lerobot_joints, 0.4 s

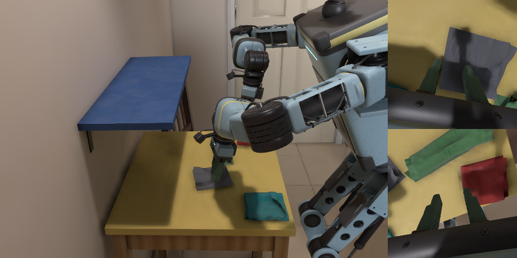R joints 106 33 -93 134 -109 91 -66, 352 -98 142, 15 1 -99, -23 -97 -4, 37. L joints 106 36 -106 113 62 -74 96, 463 150 49, 21 4 -98, 21 -98 0, 36. Torso joints 426. Base. Camera 435 1187 715, 8 -90 -44, -100 -6 -5
{"right_j1.pos": 106.4, "right_j2.pos": 32.7, "right_j3.pos": -92.8, "right_j4.pos": 133.7, "right_j5.pos": -108.6, "right_j6.pos": 90.9, "right_j7.pos": -65.5, "right_grip.pos": 33, "left_j1.pos": 105.8, "left_j2.pos": 36.0, "left_j3.pos": -106.1, "left_j4.pos": 112.7, "left_j5.pos": 61.8, "left_j6.pos": -74.0, "left_j7.pos": 95.7, "left_grip.pos": 33, "t1.pos": 425.6, "forward.pos": 0.0, "left.pos": 0.0, "turn_left.pos": 0.0}

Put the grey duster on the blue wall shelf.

{"right_j1.pos": 106.5, "right_j2.pos": 32.8, "right_j3.pos": -92.8, "right_j4.pos": 133.7, "right_j5.pos": -108.6, "right_j6.pos": 90.9, "right_j7.pos": -65.5, "right_grip.pos": 33, "left_j1.pos": 103.3, "left_j2.pos": 36.5, "left_j3.pos": -107.3, "left_j4.pos": 110.7, "left_j5.pos": 59.1, "left_j6.pos": -72.1, "left_j7.pos": 94.7, "left_grip.pos": 33, "t1.pos": 425.6, "forward.pos": 0.1, "left.pos": -0.1, "turn_left.pos": 0.0}
